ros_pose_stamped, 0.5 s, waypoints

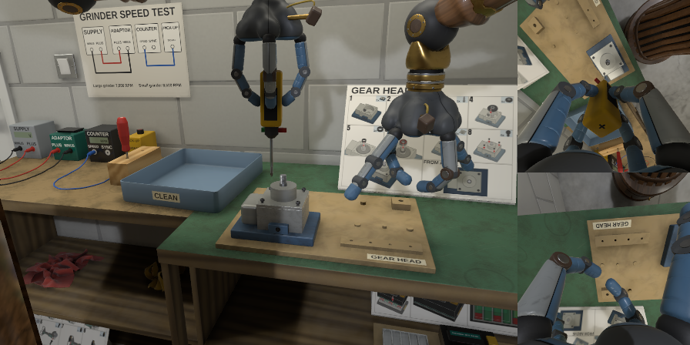R 582 -317 984, 0 0 -100, 64 77 0, 19, tips 0 -19 163, 146 0 157, 0 19 163, -146 0 157. L 564 -39 1146, 0 0 -100, -93 -37 0, 36, tips 0 27 178, 28 1 179, 2 -28 178, -27 -1 178. Base. Camera -123 -333 1251, 85 41 -33, 42 -91 -4
right_pose: {position: {x: 0.5825, y: -0.3172, z: 0.9841}, orientation: {x: -0.341, y: -0.940, z: 0.000, w: 0.001}}
right_gripper: {position: 0.0188}
right_thumb: {thumb_x: 0.0000, thumb_y: -0.0194, thumb_z: 0.1627}
right_index: {index_x: 0.1460, index_y: 0.0001, index_z: 0.1574}
right_middle: {middle_x: -0.0004, middle_y: 0.0189, middle_z: 0.1628}
right_ring: {ring_x: -0.1461, ring_y: -0.0001, ring_z: 0.1574}
left_pose: {position: {x: 0.5638, y: -0.0392, z: 1.1461}, orientation: {x: -0.828, y: 0.561, z: 0.000, w: 0.002}}
left_gripper: {position: 0.0355}
left_thumb: {thumb_x: 0.0000, thumb_y: 0.0267, thumb_z: 0.1778}
left_index: {index_x: 0.0280, index_y: 0.0011, index_z: 0.1787}
left_middle: {middle_x: 0.0019, middle_y: -0.0284, middle_z: 0.1778}
left_ring: {ring_x: -0.0269, ring_y: -0.0014, ring_z: 0.1780}
base: {forward: 0.0000, left: 0.0000, turn_left: 0.000}

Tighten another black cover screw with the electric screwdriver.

right_pose: {position: {x: 0.5821, y: -0.3178, z: 0.9840}, orientation: {x: -0.341, y: -0.940, z: 0.000, w: 0.001}}
right_gripper: {position: 0.0187}
right_thumb: {thumb_x: 0.0000, thumb_y: -0.0195, thumb_z: 0.1627}
right_index: {index_x: 0.1460, index_y: 0.0000, index_z: 0.1575}
right_middle: {middle_x: -0.0004, middle_y: 0.0186, middle_z: 0.1628}
right_ring: {ring_x: -0.1460, ring_y: -0.0001, ring_z: 0.1575}
left_pose: {position: {x: 0.5163, y: -0.1034, z: 1.1755}, orientation: {x: -0.779, y: 0.627, z: 0.000, w: 0.003}}
left_gripper: {position: 0.0205}
left_thumb: {thumb_x: -0.0010, thumb_y: 0.0077, thumb_z: 0.1670}
left_index: {index_x: -0.0031, index_y: 0.0007, index_z: 0.1606}
left_middle: {middle_x: -0.0001, middle_y: -0.0014, middle_z: 0.1628}
left_ring: {ring_x: 0.0012, ring_y: -0.0008, ring_z: 0.1619}
